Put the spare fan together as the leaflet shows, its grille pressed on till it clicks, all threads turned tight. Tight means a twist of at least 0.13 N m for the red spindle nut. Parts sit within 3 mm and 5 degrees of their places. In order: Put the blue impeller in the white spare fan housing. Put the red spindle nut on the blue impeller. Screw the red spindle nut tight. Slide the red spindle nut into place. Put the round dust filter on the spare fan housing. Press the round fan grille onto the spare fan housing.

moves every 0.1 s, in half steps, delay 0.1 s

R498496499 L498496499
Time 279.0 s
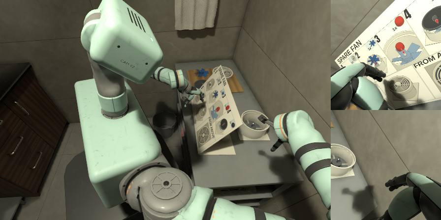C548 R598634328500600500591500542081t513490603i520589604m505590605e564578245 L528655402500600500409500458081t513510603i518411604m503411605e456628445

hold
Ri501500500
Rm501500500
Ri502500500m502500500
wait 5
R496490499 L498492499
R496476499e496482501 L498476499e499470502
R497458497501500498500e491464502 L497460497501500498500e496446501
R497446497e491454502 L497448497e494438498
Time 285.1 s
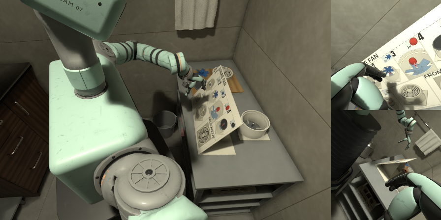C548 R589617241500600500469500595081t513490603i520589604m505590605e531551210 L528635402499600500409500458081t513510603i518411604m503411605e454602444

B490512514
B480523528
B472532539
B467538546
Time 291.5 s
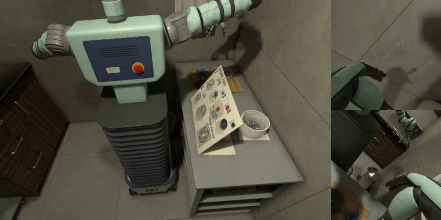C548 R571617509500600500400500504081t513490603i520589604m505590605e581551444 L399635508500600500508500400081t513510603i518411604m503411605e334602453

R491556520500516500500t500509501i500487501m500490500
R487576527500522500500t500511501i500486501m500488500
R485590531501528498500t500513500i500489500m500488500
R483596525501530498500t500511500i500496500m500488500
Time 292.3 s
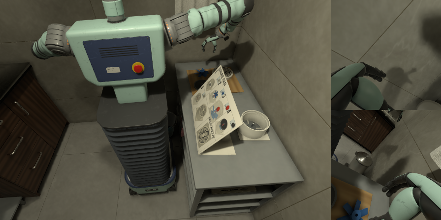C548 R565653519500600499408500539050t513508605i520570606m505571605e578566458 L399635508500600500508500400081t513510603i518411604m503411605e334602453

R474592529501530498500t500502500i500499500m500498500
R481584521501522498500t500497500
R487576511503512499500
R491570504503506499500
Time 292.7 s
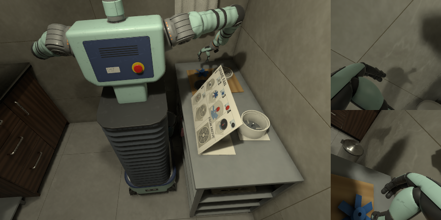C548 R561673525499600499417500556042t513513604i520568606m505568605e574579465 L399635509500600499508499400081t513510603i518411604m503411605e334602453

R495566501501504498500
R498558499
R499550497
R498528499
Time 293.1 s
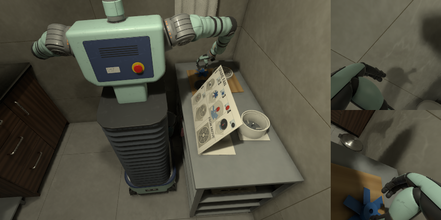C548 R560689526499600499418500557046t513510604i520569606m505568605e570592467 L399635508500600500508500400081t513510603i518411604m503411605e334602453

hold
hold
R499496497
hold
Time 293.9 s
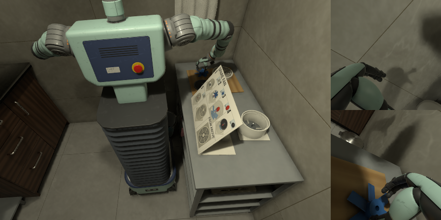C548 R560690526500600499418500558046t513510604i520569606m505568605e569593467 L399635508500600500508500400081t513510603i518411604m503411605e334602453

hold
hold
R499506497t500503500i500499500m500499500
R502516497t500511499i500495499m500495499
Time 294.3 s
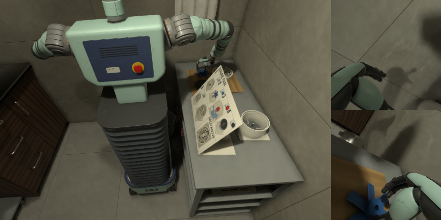C548 R560691526500600499418500557045t513511604i520569606m505568605e569594468 L399635508500600500508500400081t513510603i518411604m503411605e334602453

R502514497t500504500i500498500m500498500
R499510497t501512498i500493499m500493499
R499504497t500498500i500496500m500497500
R499502497i500495500m500496500
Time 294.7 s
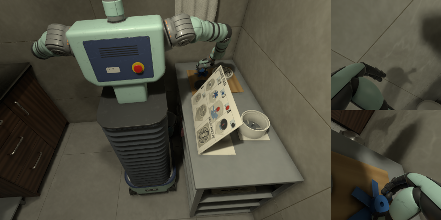C548 R561694526500600499418500557032t513519604i520564605m505564605e568597468 L399635508500600500508500400081t513510603i518411604m503411605e334602453

Rt500500501i500499500m500499500
R498500499t501516497i499493499m500493498
Rt503531489i499486496m499486495
Rt505540481i498480494m499481492
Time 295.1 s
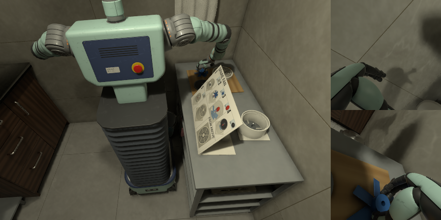C548 R561695526500600499418501558027t513521604i520560605m505561604e567597468 L399635508500600500508500400081t513510603i518411604m503411605e334602453

Rt504534484i498482494m499482493
Rt503530488i498483495m500483494
R499494497t502524491i498487497m500486496
R499468497t500517495i499491498m501490497e512466500
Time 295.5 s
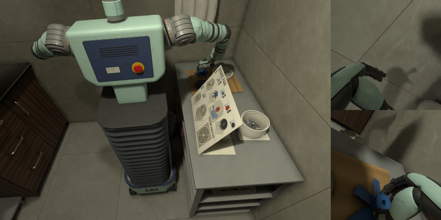C548 R561695526500600499418500557025t514522604i520559605m505561605e567597468 L399635508500600500508500400081t513510603i518411604m503411605e334602453

R498436499t500511497i499494499m501493498e524438498
R500416496t499505499i499497500m501496499e529424489
R505410491t500504499i499498500m500497499e528424484
R524422474500498500500t500504500
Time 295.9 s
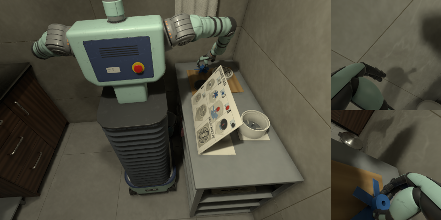C548 R561681525500600500418501558027t513520604i520560605m506561605e574581465 L399635508500600500508500400081t513510603i518411604m503411605e334602453

R546440455t500504500i500498500m500497500
R567464439499496502500t501507499i500497499m500496499
R579486430499496502500t501509498
R577494422t501506498i499498499
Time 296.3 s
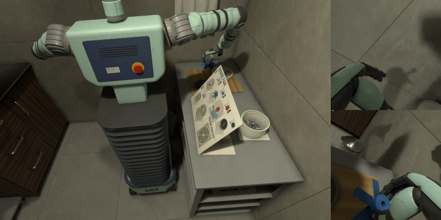C548 R572671515500600500417500556028t513520605i520559605m505561605e580574456 L399635508500600500508500400081t513510603i518411604m503411605e334602453

R567496414t501504499i499499500m500497500
R557496408500504500500t501505499i499498500m500496499
R548496401500510500500t501510498i499496499m500495498
R541496397500512500500t501515496i499493498m500492497
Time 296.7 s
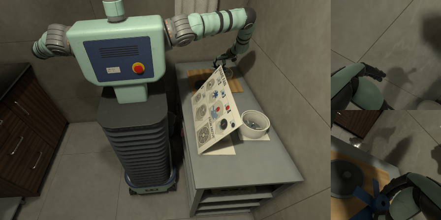C548 R588671493500600500419500559028t513520604i520560605m505561605e584570444 L399635508500600499508500400081t513510603i518411604m503411605e334602453

R536496396500514500500t501514497m500493498
R533498394498514499500t501515496m500492498
R528498394497516501500i499493499
R525496392499518502500
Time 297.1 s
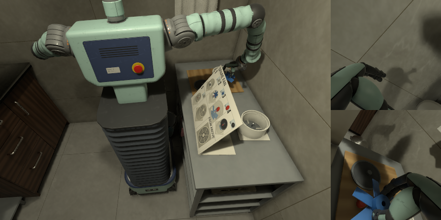C548 R595671472500600500425500566026t513521604i520559605m505560605e585565435 L399635508500600500508500400081t513510603i518411604m503411605e334602453

R523496391500518500500
R520496392500518500500t500512497i500495499m500493498
R520496392500518500500t500510498m500494499
R519498391500518500500t500509498i500496499m500495499
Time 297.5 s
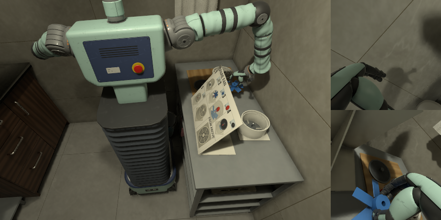C548 R600671449500600500435500576026t513521604i520559605m505561605e586562429 L399635508500600500508500400081t513510603i518411604m503411605e334602453

R519498391500518500500t500505499i499498499m500497499
R519498391500518500500t500504500i499499500
R519498391498518499500t500503500m500498499e504530484
R519496391498520499500t500505499m500496499
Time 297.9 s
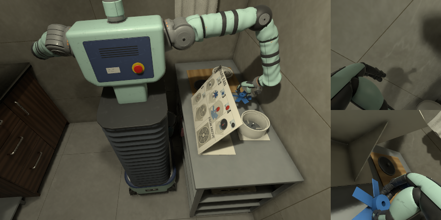C548 R605671422500600500448500586028t513520605i520559605m505561605e587567425 L399635508500600500508500400081t513510603i518411604m503411605e334602453

R520496392500520500500t501506498
R520498392500518500500t501505499
R520500396498518499500m500497499
R518512420498514499500t500508499i500497499m500495499
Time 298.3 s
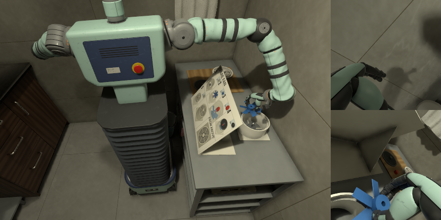C548 R609671398499600500462500592028t513520604i520560605m505561605e587578416 L399635508500600500508500400081t513510603i518411604m503411605e334602453

R514522451501510498500t500510498i500496499
R507516476
R501504494498502499500t501509498
Rt501506499i499498500m500496499
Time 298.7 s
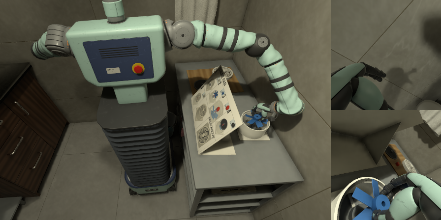C548 R612674391499600500466500594027t513520604i520559605m505561605e586585411 L399635508500600500508500400081t513510603i518411604m503411605e334602453

Rt501503499i499499500m500497499
hold
hold
R497508501500510500500t500505499
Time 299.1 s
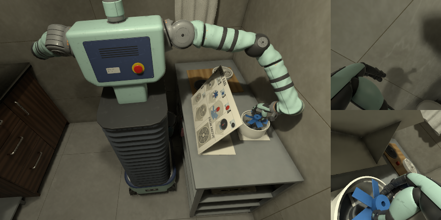C548 R612674391500600500466500594028t513519604i519560605m505561605e586584411 L399635508500600500508500400081t513510603i518411604m503411605e334602454

R496520502500520500500t500508499i500497499m500495499
R498526503501516498500t500509499i500496499
R497526501
R498522499t500509498m500495498
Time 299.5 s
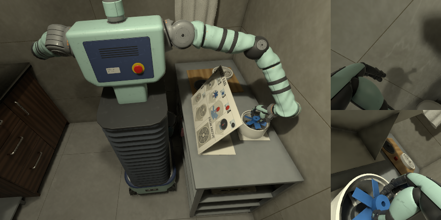C548 R611680392500600500476500597027t513520605i520559605m505561605e585589410 L399635508500600500508500400081t513510603i518411604m503411605e334602454

R498518499t500506499i500498500m500496499
R498508499t500504499m500497499
Ri500499500
hold
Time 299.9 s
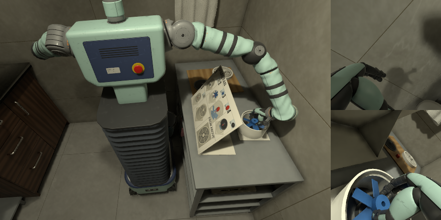C548 R611683392500600500476500597028t513520605i520559605m505561605e584591409 L399635508500600500508500400081t513510603i518411604m503411605e334602453

Rt500503499
R498500499i499500500m500498500
R498510499
R500520500t500505499i499499499m500497499
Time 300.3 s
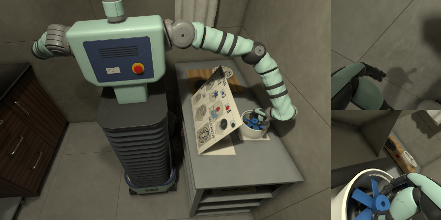C548 R611684392500600500476500597028t513519604i520559605m505561605e584592408 L399635508500600500508500400081t513510603i518411604m503411605e334602453

R498524499t500507499i500497499m500495498
R498522499t500505500i500498500m500496499
R498512499t500502500i500499500m500499500
Rt500499500i500501501m500501501
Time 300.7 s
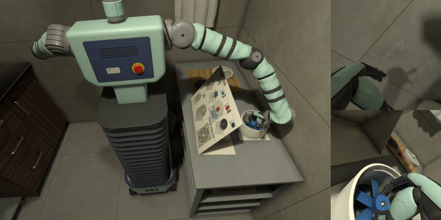C548 R612690392500600500476500597028t513520605i520559605m505561605e582598406 L399635508500600500508500400081t513510603i518411604m503411605e334602454

Rt500498499i500502500m500502500
Rt500498500i500503500m500503500
Rt500497500i500503500m500503500
Rt500494500i500506500m500506500
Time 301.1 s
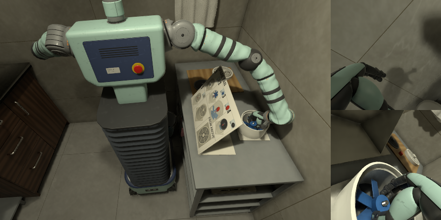C548 R612690392500600500476500597032t513518604i520561605m505563606e582597406 L399635508500600500508500400081t513510603i518411604m503411605e334602454

Rt500494500i500506500
Rm500503500
hold
hold
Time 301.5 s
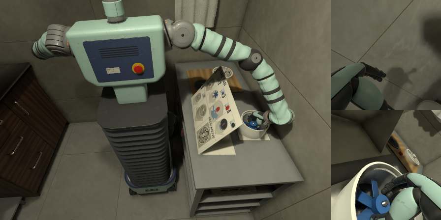C548 R612690392500600500476500597043t513512604i520567605m505568606e582597406 L399635508500600500508500400081t513510603i518411604m503411605e334602454

Rm500500499
hold
hold
hold
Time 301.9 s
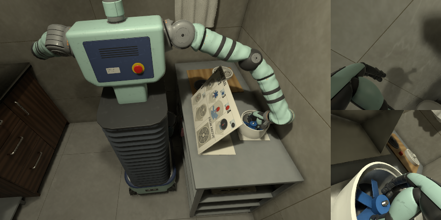C548 R612690392500600500476500597044t513511604i520568605m505568605e582597406 L399635508500600500508500400081t513510603i518411604m503411605e334602454

R497466501t500501500e511474518
R497434501t500505500i500498500m500498500e520444530
R497416505500498500500t500501500i500499500m500499500
R493414517499496502500
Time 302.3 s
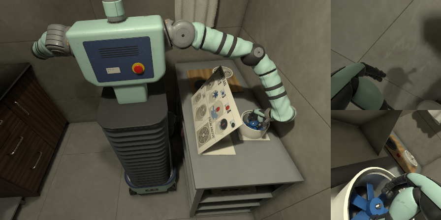C548 R611679392501600500475500597041t513514604i520567605m505567605e585587411 L399635508500600500508500400081t513510603i518411604m503411605e334602453

R491440552499488502500
R487472587501478503500
R483490603501476503500
R475496608502476501500
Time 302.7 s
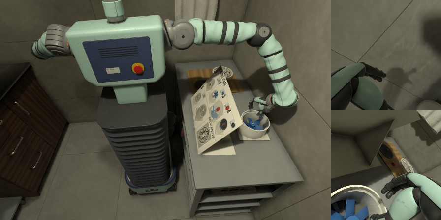C548 R609671406500600499465501594042t513513604i520567605m505567605e587573421 L399635508500600500508500400081t513510603i518411604m503411605e334602454

R471496608502478501500
R467494606500480500500
R464494604500480500500
R462496603501480503500
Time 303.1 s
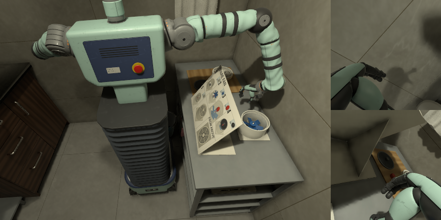C548 R602671432501600499448501586042t513512604i520567605m505567605e586563427 L399635508500600500508500400081t513510603i518411604m503411605e334602453

R462496603501480503500
R462496603502480501500
R462494603502480501500
R463494601500482500500
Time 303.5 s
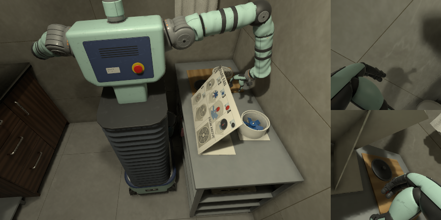C548 R595671456500600500436500577042t513512604i520567605m505567605e585561431 L399635508500600500508500400081t513510603i518411604m503411605e334602454

R461498600500482500500
R462502598500482500500
R467520582502484501500e497536542
R475540564503488499500e496550544
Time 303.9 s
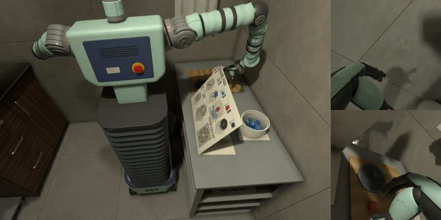C548 R588672475500600499427501568042t513512604i520567605m505567605e585566437 L399635508500600500508500400081t513510603i518411604m503411605e334602453

R485554538501494498500
R492562514500498500500
R496560502
R498552496
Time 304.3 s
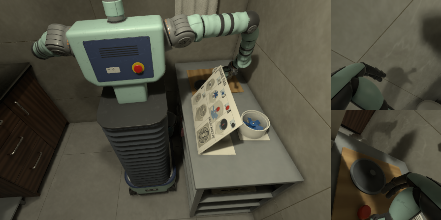C548 R585687483499600499424500565042t513512604i520567605m505567605e584580444 L399635508500600500508500400081t513510603i518411604m503411605e334602453

R499528495
R499506497
hold
hold
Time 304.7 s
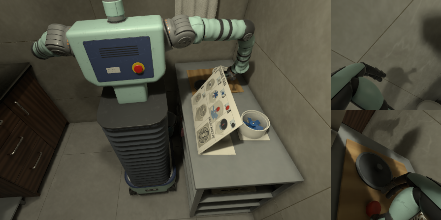C548 R585691482499600500424500565042t513512604i520567605m505567605e583583444 L399635508500600500508500400081t513510603i518411604m503411605e334602453

R501510498t500502500i500497500m500498500
R501522498t500504500i500498500
R500522500t501518497i499491499m500492499
R498514499t500504500i500496500m500496500
